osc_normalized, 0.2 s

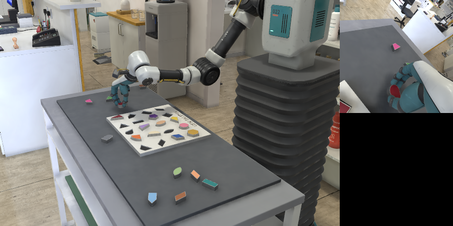R 484 -455 848, 0 0 -100, 15 -99 0, 22, tips 15 29 124, 24 65 125, 7 66 125, -10 40 59, -21 39 54. Base. Camera 1205 755 1426, -58 -71 -41, -77 63 0

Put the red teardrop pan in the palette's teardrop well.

[0.036, 0.083, 0.063, 0.001, 0.000, 0.097, 0.85, 0.000, 0.000, 0.000, 0.000, 0.000, 0.000, 0.000, 0.000, 0.000, 0.000, 0.000, 0.000, -0.003, 0.006, -0.007, 0.000, 0.000, 0.000]
